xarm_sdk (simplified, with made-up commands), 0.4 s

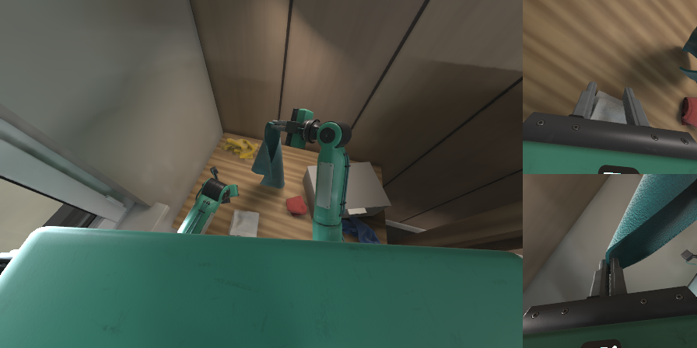R 586 -21 1282, 57 73 -38, -69 17 -71, 4. L 467 169 961, 38 -5 -92, 19 -97 13, 40. Base. Head 3 58. Camera 123 4 1702, 53 3 -85, 5 -100 0
right.set_servo_cartesian([586.4, -21.0, 1282.1, -118.2, 36.5, -55.7])
right.set_gripper_position(28)
left.set_servo_cartesian([466.8, 168.6, 960.6, 171.8, -20.9, 13.8])
left.set_gripper_position(310)
base.move(0.0, 0.0, 0.0)
head.move(3.0, 58.0)

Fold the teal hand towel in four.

right.set_servo_cartesian([586.4, -21.1, 1282.2, -118.2, 36.5, -55.7])
right.set_gripper_position(43)
left.set_servo_cartesian([466.7, 168.7, 960.7, 171.8, -20.9, 13.8])
head.move(2.8, 57.9)
